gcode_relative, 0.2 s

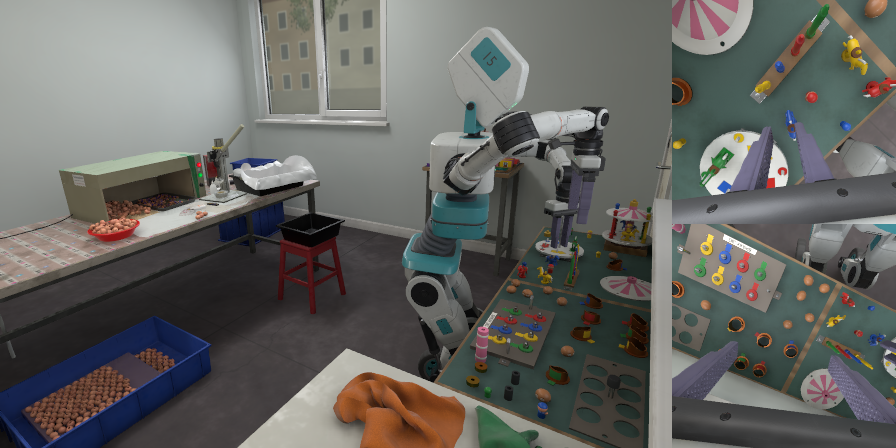R 371 -249 1068, 0 0 -100, 0 100 0, 128. L 390 55 853, 0 1 -100, -83 -55 0, 32. Base. Camera 114 -1532 1448, -33 89 -33, 94 33 -4

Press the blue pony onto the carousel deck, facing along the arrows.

T2 G91 G1 X-13.6 Y2.6 Z-3.3 A0.0 B0.2 C2.4 S31.6
